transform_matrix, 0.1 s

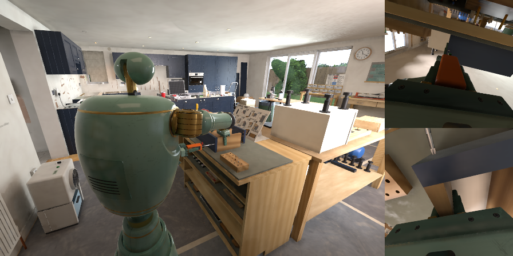R 637 -339 922, 11 -13 -99, 77 63 0, 18. L 491 -149 927, 60 -80 1, 80 60 -1, 42. Base. Camera -514 -425 1431, 91 27 -32, 28 -96 -1
right matrix: -0.625 0.773 0.106 0.637 0.762 0.634 -0.128 -0.339 -0.167 0.001 -0.986 0.922; gripper: 0.018
left matrix: -0.002 0.803 0.596 0.491 -0.013 0.596 -0.803 -0.149 -1.000 -0.009 0.009 0.927; gripper: 0.042
base: 0.000 0.000 0.000

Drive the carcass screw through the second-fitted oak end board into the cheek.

right matrix: -0.612 0.784 0.100 0.635 0.774 0.620 -0.129 -0.334 -0.163 -0.002 -0.987 0.924; gripper: 0.001
left matrix: 0.008 0.795 0.607 0.485 -0.008 0.607 -0.795 -0.140 -1.000 0.002 0.012 0.929; gripper: 0.032
